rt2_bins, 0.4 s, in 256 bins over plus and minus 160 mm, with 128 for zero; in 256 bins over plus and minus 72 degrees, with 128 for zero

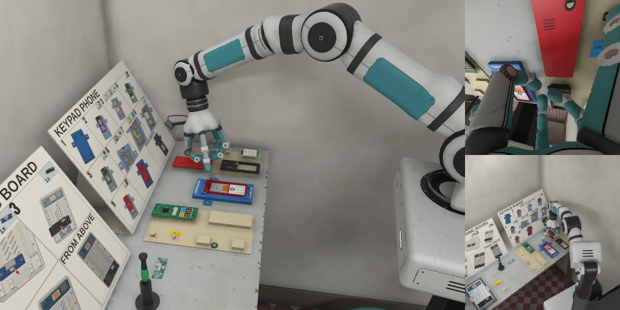R 643 -147 804, -31 20 -93, -76 -64 12, 16, tips 0 -16 132, 112 -36 129, 9 13 132, -9 13 133, -113 -37 129. Camera 332 740 1439, 22 -81 -55, -95 -29 5

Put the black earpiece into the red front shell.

0 139 141 128 128 128 109 228 128 128 128 127 128 130 128 128 128 128 128 128 128 128 128
